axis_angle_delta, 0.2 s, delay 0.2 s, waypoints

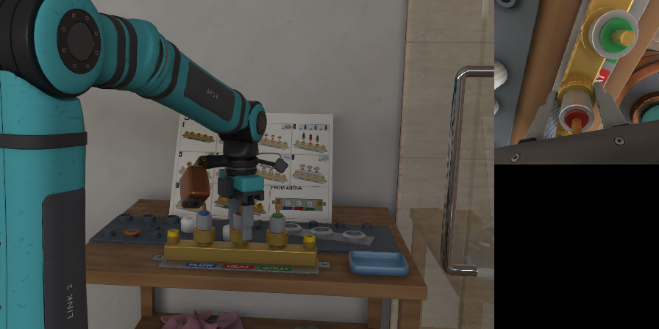R 528 -291 68, 0 0 -100, -94 -35 0, 43. Camera -603 -155 421, 97 -13 -19, -13 -99 1

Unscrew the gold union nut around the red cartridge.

position: 0.0 0.0 -0.1; rotation: 0.02 0.02 1.00 1.9; gripper: 5.6
